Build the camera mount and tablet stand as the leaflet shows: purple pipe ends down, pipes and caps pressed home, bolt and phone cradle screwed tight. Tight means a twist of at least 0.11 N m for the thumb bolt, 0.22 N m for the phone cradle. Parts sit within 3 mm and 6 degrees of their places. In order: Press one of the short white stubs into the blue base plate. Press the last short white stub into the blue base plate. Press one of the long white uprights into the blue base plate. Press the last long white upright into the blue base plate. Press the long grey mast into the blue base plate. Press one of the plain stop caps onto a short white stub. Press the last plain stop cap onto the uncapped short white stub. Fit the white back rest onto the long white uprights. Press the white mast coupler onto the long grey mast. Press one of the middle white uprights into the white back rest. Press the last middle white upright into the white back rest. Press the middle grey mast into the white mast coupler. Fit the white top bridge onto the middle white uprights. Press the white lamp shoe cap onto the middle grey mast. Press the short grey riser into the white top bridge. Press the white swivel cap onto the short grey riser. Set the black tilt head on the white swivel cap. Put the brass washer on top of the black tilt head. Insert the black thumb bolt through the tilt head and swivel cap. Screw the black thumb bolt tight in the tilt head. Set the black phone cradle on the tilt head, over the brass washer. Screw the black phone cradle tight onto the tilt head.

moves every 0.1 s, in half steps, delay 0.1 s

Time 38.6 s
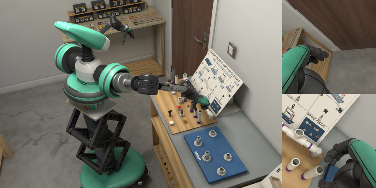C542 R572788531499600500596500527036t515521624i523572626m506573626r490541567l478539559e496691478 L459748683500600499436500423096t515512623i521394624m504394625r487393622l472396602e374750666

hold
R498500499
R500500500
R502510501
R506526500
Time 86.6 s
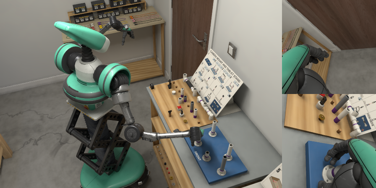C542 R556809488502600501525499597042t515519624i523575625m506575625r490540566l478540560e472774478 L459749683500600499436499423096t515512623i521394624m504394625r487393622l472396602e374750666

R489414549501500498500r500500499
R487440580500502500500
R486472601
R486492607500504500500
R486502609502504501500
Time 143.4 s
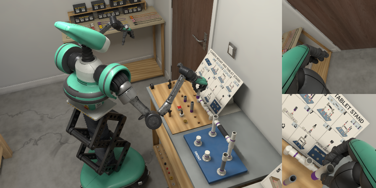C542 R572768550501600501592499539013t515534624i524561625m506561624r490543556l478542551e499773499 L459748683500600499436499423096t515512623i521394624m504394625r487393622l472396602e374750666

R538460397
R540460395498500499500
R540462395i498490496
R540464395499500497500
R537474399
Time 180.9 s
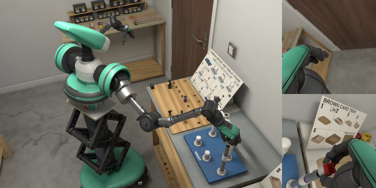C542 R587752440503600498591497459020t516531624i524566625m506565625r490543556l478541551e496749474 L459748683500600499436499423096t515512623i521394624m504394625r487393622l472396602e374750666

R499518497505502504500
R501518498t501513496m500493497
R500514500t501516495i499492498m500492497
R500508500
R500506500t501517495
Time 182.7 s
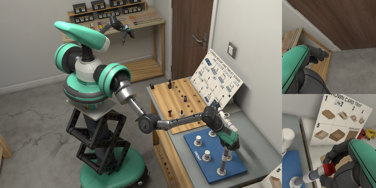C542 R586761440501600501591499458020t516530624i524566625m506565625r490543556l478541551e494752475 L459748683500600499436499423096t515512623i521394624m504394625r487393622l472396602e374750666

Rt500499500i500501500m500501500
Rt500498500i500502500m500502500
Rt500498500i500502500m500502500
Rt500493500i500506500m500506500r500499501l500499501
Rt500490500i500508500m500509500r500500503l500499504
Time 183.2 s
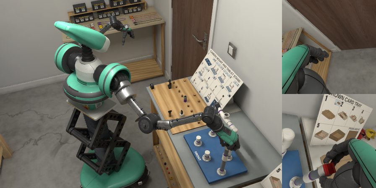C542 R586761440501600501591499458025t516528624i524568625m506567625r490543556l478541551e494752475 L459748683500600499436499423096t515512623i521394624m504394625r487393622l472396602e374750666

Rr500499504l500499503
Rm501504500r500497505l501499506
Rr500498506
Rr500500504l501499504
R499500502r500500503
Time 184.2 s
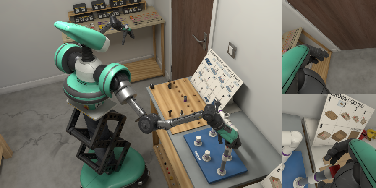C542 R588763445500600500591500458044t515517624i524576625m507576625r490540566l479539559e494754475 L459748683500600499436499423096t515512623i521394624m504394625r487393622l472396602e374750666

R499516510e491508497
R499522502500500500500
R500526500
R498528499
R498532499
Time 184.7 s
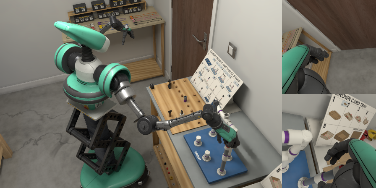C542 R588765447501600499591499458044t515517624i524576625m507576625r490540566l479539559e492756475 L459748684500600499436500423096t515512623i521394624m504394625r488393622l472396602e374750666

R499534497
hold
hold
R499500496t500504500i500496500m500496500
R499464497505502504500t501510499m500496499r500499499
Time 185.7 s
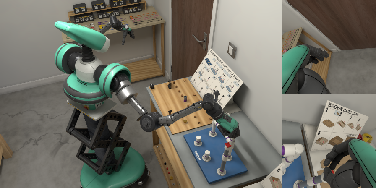C542 R587748450502600498591497459000t517549616i522560622m506560621r490540563l479539557e497749475 L459748683500600499436500423096t515512623i521394624m504394625r488393622l472396602e374750666

R479494603
R477514610501496503500t500491501r500500501l500500501
R476518612501496503500
R476518614502494501500
R476518614e497512503
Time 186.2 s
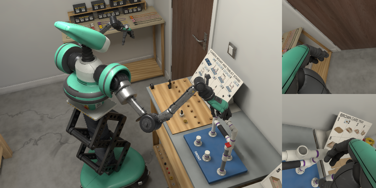C542 R581745478502600497592497462036t515521624i524572625m507572625r490540566l479539559e495754476 L459748683500600499436499423096t515512623i521394624m504394625r488393622l472396602e374750666

R476518614503496503500e501504503
R476520614503496503500e507498504
R477518615503494503500
R476520614
R476518614502496501500
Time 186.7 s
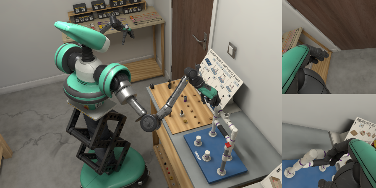C542 R575749507502600498594498465036t515521624i524572625m507572625r490540566l479539559e497753478 L459748683500600499436500423096t515512623i521394624m504394625r487393622l472396602e374750666

R476518614502494501500
R476516612
R476516612503494503500e536454512
R476516614
R476518614504494501500
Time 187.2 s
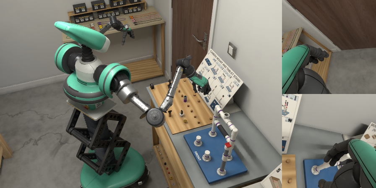C542 R569753533501600498595498468036t515521624i524572625m507572625r490540566l479539559e503747480 L459748683500600499436500423096t515512623i521394624m504394625r487393622l472396602e374750666

R476516614
R476516614502494501500
R476516612501494503500
R477518610
R475524610503496503500e523372588
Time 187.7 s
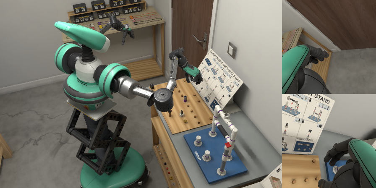C542 R562757565501600498596499472036t515521624i524572625m507572625r490540566l479539559e515710492 L459748683500600499436500423096t515512623i521394624m504394625r487393622l472396602e374750666

R476536606e522420596
R480566584504496501500e520462583
R487592557504496501500e517488567
R495608528
R499612510
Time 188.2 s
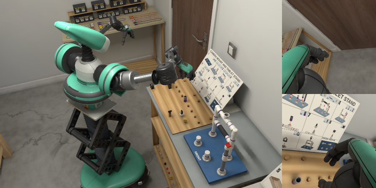C542 R558773586500600499597499475036t515521624i524572625m507572625r490540566l479539559e520699513 L459748684500600499436499423096t515512623i521394624m504394625r487393622l472396602e374750666

R498616499
R498612499
R500598500502500501500
R500576500
R500544500
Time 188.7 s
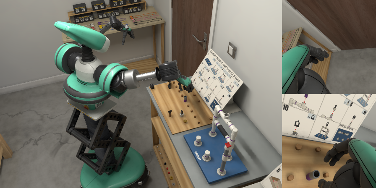C542 R558798586500600499597500475036t515521624i524572625m507572625r490540566l479539559e523705521 L459748683500600499436500423096t515512623i521394624m504394625r487393622l472396602e374750666

hold
hold
hold
R503516497e501500511
R506534494e501500522
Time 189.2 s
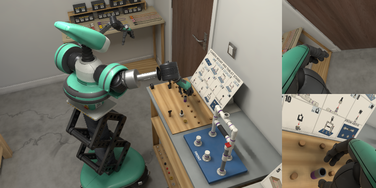C542 R558804586500600500597500475036t515521624i524572625m507572625r490540566l479539559e524707523 L459748683500600499436500423096t515512623i521394624m504394625r487393622l472396602e374750666

R504542495e502506524
R501536498e502508518
R498522499
hold
hold
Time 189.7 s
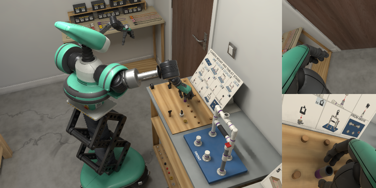C542 R558812585500600500597500475036t515521624i524572625m507572625r490540566l479539559e524708528 L459748684500600499436499423096t515512623i521394624m504394625r487393622l472396602e374750666

hold
Rt500503500i500498500m500498500
Rt500508500i500492500m500492500
Rt500512500i500489500m500489500
Rt500505500i500498500m499498500
Rt501516495i499493498m499493497r500500498l500501498
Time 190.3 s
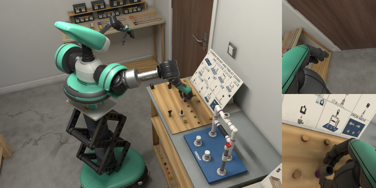C542 R558812585500600500597500475022t515528624i524565625m507565625r490540566l479539559e524708528 L459748683500600499436499423096t515512623i521394624m504394625r488393622l472396602e374750666

Rt500498500i500497500m499500500r499500500l500500501
Rt501511497i499493499m500493498r500500499l500500499
Rt502524491i498487496m500487495r500500497l501500498
R501494498t503530487i498487495m500485494
R501466498t502522491i498490496m500489495r500500497l501501497
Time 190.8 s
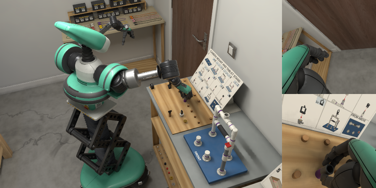C542 R558812585500600500597500475013t516533624i524561625m506562624r490540564l479539558e524708528 L459748683500600499436499423096t515512623i521394624m504394625r488393622l472396602e374750666

R501434498t501519493i498491497m499490496r500500497
R501406496t501516494i498492497l500500498
R504392489t501518493r500500497l500500498
R513392469i498491497l500500498
R521402446t502519492m500489495r500501497l500501498
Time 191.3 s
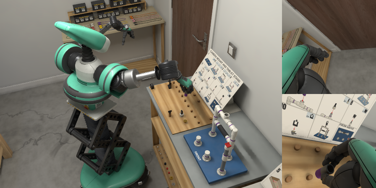C542 R559795584500600500597500475013t515534623i524561625m505562625r490540560l479540554e522702519 L459748684500600499436499423096t515512623i521394624m504394625r487393622l472396602e374750666

R528418425498500499500
R532432414499500497500
R529450421t502518493r499501499l500501499
R524460436
R520466448498500499500e480644455
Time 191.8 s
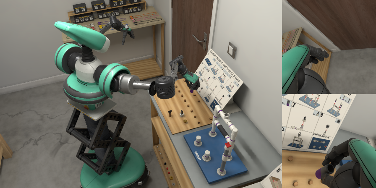C542 R565775567501600501597499475012t516535623i523562625m505562625r490541557l478541552e515711492 L459748683500600499436499423096t515512623i521394624m504394625r488393622l472396602e374750666

R523462440t501519493i498490496r500502499e473654474
R528454419e465622479
R534446402497502497500
R535442398
R534440400t502521492i499490497m500488495
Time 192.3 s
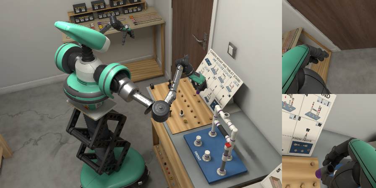C542 R572763550501600501597499476013t515534623i523561624m505562625r490543556l478542551e508743484 L459748684500600499436499423096t515512623i521394624m504394625r487393622l472396602e374750666

R534440402496502499500t502522491
R535440404i498489496
R535442404t502521492
R533440404
R533440404t502520492i498490497
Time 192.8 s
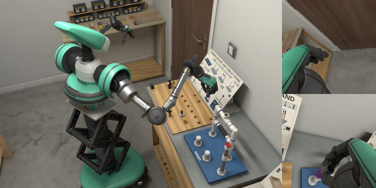C542 R582747522502600500597498475012t515534623i523561625m505562625r490543556l478542551e505748482 L459748683500600499436499423096t515512623i521394624m504394625r487393622l472396602e374750666

R533440405499502497500e506474494
R534440406e506470494
R534440406497500497500t502519493i499491496m500489495e511464498
R534440406t502518493m500490495e513460500
R531466411t502517494i499492497e507472498
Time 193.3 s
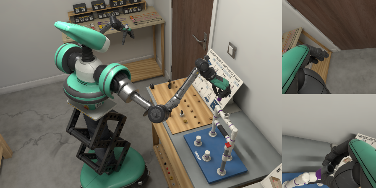C542 R590733500502600500597498475012t515534623i523561625m505562625r490543556l478542551e507742482 L459748683500600499436500423096t515512623i521394624m504394625r487393622l472396602e374750666

R527508421t502518493
R522548442t502521492i498490497m500489495
R512566470
R503554492m500488495
R497528501
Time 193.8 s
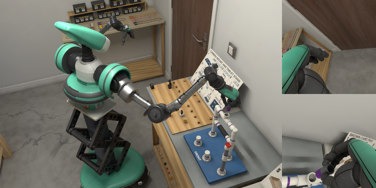C542 R596738483503600499597497475012t515534623i524561625m505562624r490543556l478542551e505744481 L459748683500600499436500423096t515512623i521394624m504394625r487393622l472396602e374750666

hold
hold
R500498500
R500502500499500497500t501519492m500489495
R495506502499500496500
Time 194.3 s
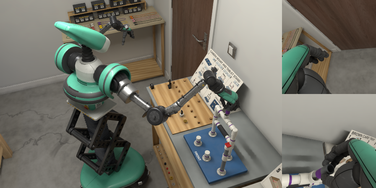C542 R596740483503600499597496475012t515534623i524561625m505562624r490543556l478542551e505745481 L459748683500600499436500423096t515512623i521394624m504394625r487393622l472396602e374750666

R491508501499502496500
R494510500
R498508499501500498500
R500508500
R500508500t503520492m500488495
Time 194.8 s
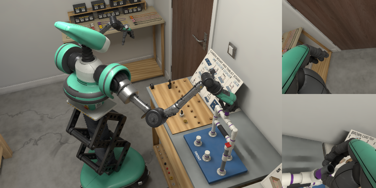C542 R595743484506600499596494475012t515534623i524560625m505562624r490543556l478542551e503749481 L459748683500600499436499423096t515512623i521394624m504394625r487393622l472396602e374750666

R500508500
R500510500
R500514500
R500516500
R500516500
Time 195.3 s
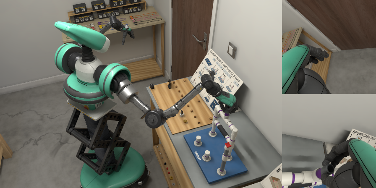C542 R595745484506600499597493475012t515534623i524560625m505562624r490543556l478542551e502751481 L459748683500600499436499423096t515512623i521394624m504394625r487393622l472396602e374750666

R500512500
hold
R499502502
hold
R498500499
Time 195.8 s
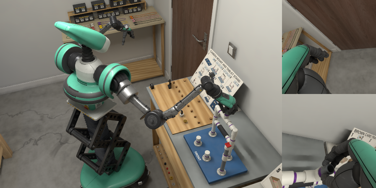C542 R595748484506600499596493475012t515534623i524561625m505562624r490543556l478542551e502752481 L459748683500600499436499423096t515512623i521394624m504394625r487393622l472396602e374750666

Rt501510497i499495498m500494498
Rt500499500i500499500m500499500
Ri500501500m500501500
Rt500499500i500502500m500502500
Rt500499500i500503500m500502500
Rt500498500i500503500m500503500
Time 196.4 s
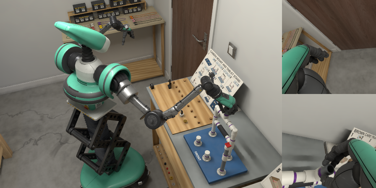C542 R595748484506600499597493475016t515532623i524562625m505564625r490543556l478542551e502753481 L459748683500600499436499423096t515512623i521394624m504394625r487393622l472396602e374750666

Rt500491500i500509500m500509500r500498503l501498502
Rt500491501m501508500r500499503l501498503
Rm501505500r500498506l500498506
hold
R502500507501500504500
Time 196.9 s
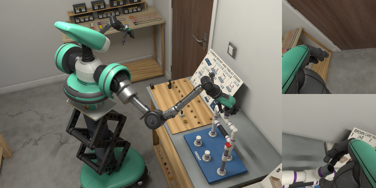C542 R595748484506600499597494475035t515523624i524572625m506572625r490541561l478539556e501753481 L459748683500600499436499423096t515512623i521394624m504394625r487393622l472396602e374750666

R504504518502500511500t500499500r500500502l501500502
R505508529502500511500r500500502l501500502
R500512532r500500502
R497516527r500500502
R495518515
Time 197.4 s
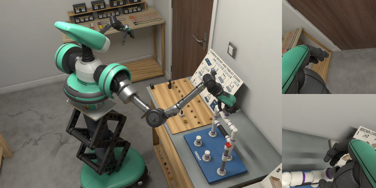C542 R595750490500600500597500475036t515522624i524572625m506572625r490541564l479539559e503751482 L459748683500600499436499423096t515512623i521394624m504394625r488393622l472396602e374750666

R496520505r500499501
R500524500e489508494
R500526500
R500532500
R501534498r500500501
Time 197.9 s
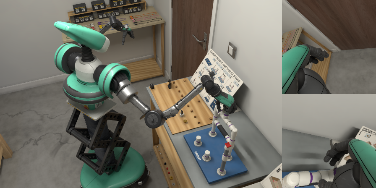C542 R594753491502600499597498475036t515521624i524572625m506572625r490540566l479539559e502752481 L458748684500600499436500423096t515512623i521394624m504394625r487393622l472396602e374750666

R501534498
hold
hold
R501502496t500497500i499503500m500503500r500499500
R501466498504500506500
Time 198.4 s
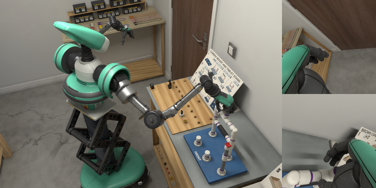C542 R594753491503600497597496475036t515521624i524572625m506573625r490541567l479539559e501752481 L458748684500600499436500423096t515512623i521394624m504394625r487393622l472396602e374750666

R498426506502496501500
R488402517499492496500
R466430537499480497500
R451476557498468499500
R446518566500462500500
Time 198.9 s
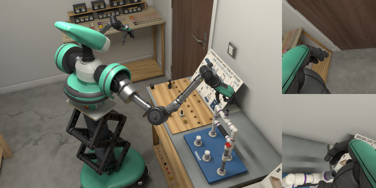C542 R590737496503600498599497485042t515519624i523575625m506575625r490540567l479539559e505748482 L459748684500600499436500423096t515512623i521394624m504394625r487393622l472396602e374750666

R447538568501460503500e475546500
R447544568501460503500e471546498
R446544570501460503500
R444544570501460503500
R444544570501460503500
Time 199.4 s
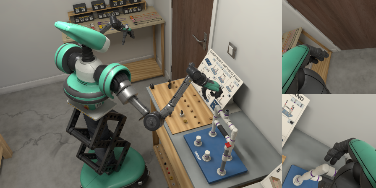C542 R578745512503600499599497516042t515519624i523575625m506575625r490540567l479539559e499757482 L459748683500600499436499423096t515512623i521394624m504394625r487393622l472396602e374750666

R446544570501460503500
R446546570501460504500
R446546570501460504500
R444546570499460502500
R444544570499460502500
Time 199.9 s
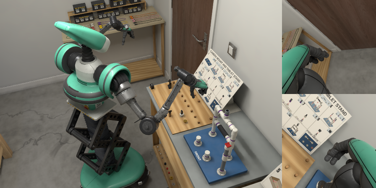C542 R563757530502600499587499549042t515519624i523575625m506575625r490540567l479539559e493767484 L459748683500600499436499423096t515512623i521394624m504394625r488393622l472396602e374750666

R446546570501460503500e476520502
R449556567501462503500
R452570560501466503500
R466590543501476503500
R481602525502486501500
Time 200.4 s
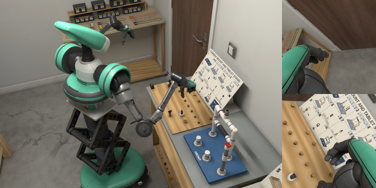C542 R549773548501600499564500577042t515519624i523575625m506575625r490540567l479539559e483775485 L459748683500600499436499423096t515512623i521394624m504394625r487393622l472396602e374750666

R492612510502494501500
R497610501
R501596498
R501574498
R500540500
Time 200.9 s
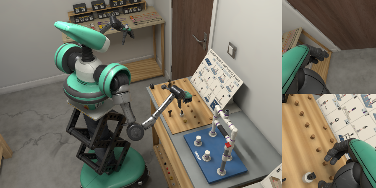C542 R547797551500600500560500580042t515519624i523575625m506575625r490540567l479539559e471780485 L459748683500600499436499423096t515512623i521394624m504394625r487393622l472396602e374750666

R500514500
hold
hold
R496520501
R493540502
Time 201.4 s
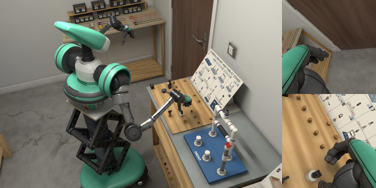C542 R547803551500600500561500580042t515519624i523575625m506575625r490540567l479539559e468781485 L459748683500600499436500423096t515512623i521394624m504394625r488393622l472396602e374750666

R495552502
R499550502
R500550500
R501544498
R501526498
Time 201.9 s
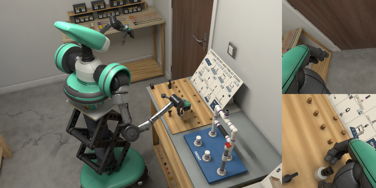C542 R546815551500600500560500580042t515519624i523575625m506575625r490540567l479539559e465783486 L459748683500600499436499423096t515512623i521394624m504394625r487393622l472396602e374750666

hold
hold
hold
Rt500506500i500496500m500495500
Rt500511500i500490500m500490500
Ri500490500m500489500
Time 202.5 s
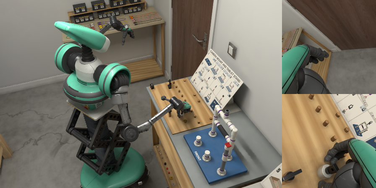C542 R546818551500600500561500580040t515520624i523574625m506574625r490540567l479539559e464783487 L459748683500600499436499423096t515512623i521394624m504394625r487393622l472396602e374750666

Rt501508499i500498500m500497499r500501499
Rt500498500i500500501m500500501
Rt501511497i500495499m500495498r500500498l500500499
Rt502524492i499487496m499486495r500500497l500500497
Rt504535485i498482494m499482492
